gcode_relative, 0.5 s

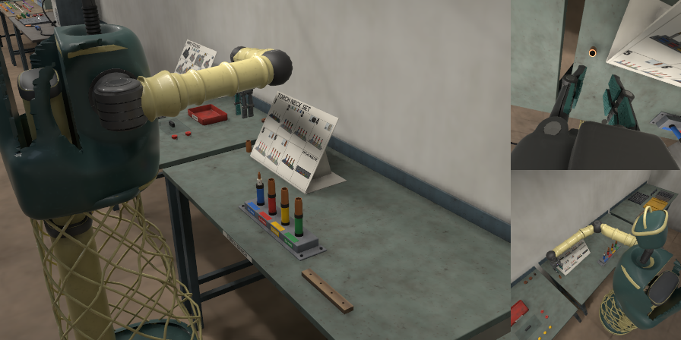R 633 367 194, -1 -1 -100, 15 -99 1, 42. Base. Camera -103 -1698 957, 32 85 -43, 93 -37 -5

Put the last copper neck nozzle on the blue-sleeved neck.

G91 G1 X9.9 Y18.4 Z-51.3 A0.0 B0.1 C-0.6 S42.2
